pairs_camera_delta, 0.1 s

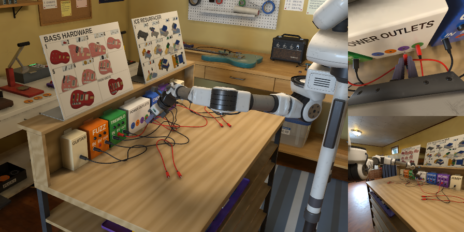R -119 20 1715, -56 59 59, 50 -33 80, 10. Base. Camera 1600, 3 -92 -39

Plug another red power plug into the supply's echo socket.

position x=-6 y=-1 z=+3 rotation rx=+0.0 ry=+0.0 rz=+0.0 grip=-10 | base forward=+0 left=+0 turn_left=+0.0
